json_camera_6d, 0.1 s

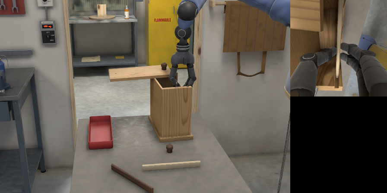R 177 -46 1797, 2 95 33, 98 -7 16, 6, tips 0 -15 177, 15 13 179, -15 14 178. Base. Camera 797, -1 -94 -34
{"arm": {"position": [0.177, -0.046, 1.797], "rotation": [-0.176, -0.318, 0.932, 0.984, -0.073, 0.161], "gripper": 0.006, "thumb": [0.000, -0.015, 0.177], "index": [0.015, 0.013, 0.179], "middle": [-0.015, 0.014, 0.178]}, "base": [0.000, 0.000, 0.000]}

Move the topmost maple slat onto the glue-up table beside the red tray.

{"arm": {"position": [0.177, -0.048, 1.796], "rotation": [-0.176, -0.318, 0.932, 0.984, -0.073, 0.161], "gripper": 0.000, "thumb": [0.000, -0.001, 0.170], "index": [0.015, 0.001, 0.173], "middle": [-0.015, 0.003, 0.173]}, "base": [0.000, 0.000, 0.000]}
